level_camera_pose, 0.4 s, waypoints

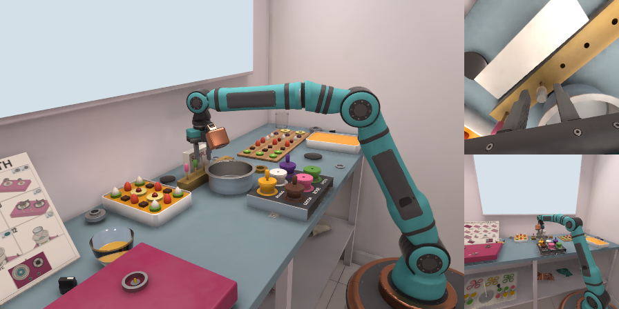R -122 436 1195, 0 100 0, 88 0 47, 37. Base. Camera 524, -1 33 94, 100 2 0
R469609549500600500588500547037 B500500500

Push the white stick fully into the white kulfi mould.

R469610549500600500588500547000
